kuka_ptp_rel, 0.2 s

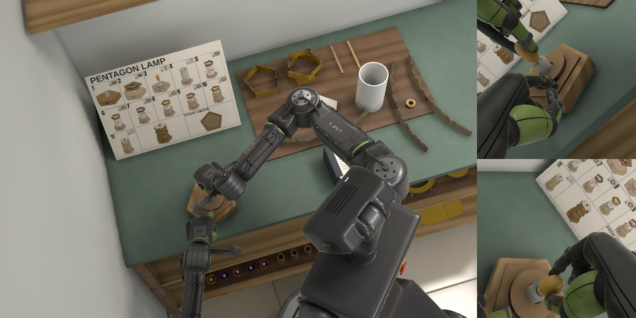R joints 79 27 -90 107 40 -94 98, 510 -87 104, 4 -2 -100, 94 -33 4, 8, tips 11 31 124, 19 63 125, 7 45 70, -10 42 62, -21 40 56. L joints 55 36 -75 106 52 -45 13, 458 11 35, 8 -14 -99, -55 82 -16, 0, tips 32 -78 94, 28 -110 121, 6 -40 64, -10 -37 58, -22 -37 55. Torso joints 391. Base. Camera -68 450 1740, 30 -36 -88, -87 -48 -9

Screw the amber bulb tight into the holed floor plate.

R: GRIP(0.0)
R: SET_thumb({thumb_x 0.8, thumb_y -6.0, thumb_z 1.1})
R: SET_index({index_x -1.7, index_y 6.8, index_z 2.0})
